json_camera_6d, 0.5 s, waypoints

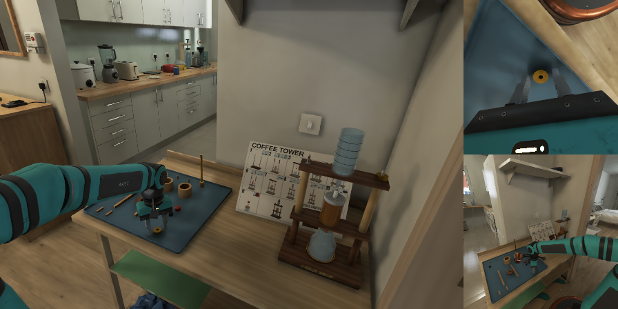R -271 269 903, -4 89 45, -87 19 -46, 44. Base. Camera 676, 4 -90 -44
{"arm": {"position": [-0.271, 0.269, 0.903], "rotation": [0.499, 0.406, -0.766, -0.866, 0.190, -0.463], "gripper": 0.044}, "base": [0.000, 0.000, 0.000]}

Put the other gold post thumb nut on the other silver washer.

{"arm": {"position": [-0.271, 0.274, 0.906], "rotation": [0.498, 0.404, -0.767, -0.866, 0.189, -0.463], "gripper": 0.018}, "base": [0.000, 0.000, 0.000]}
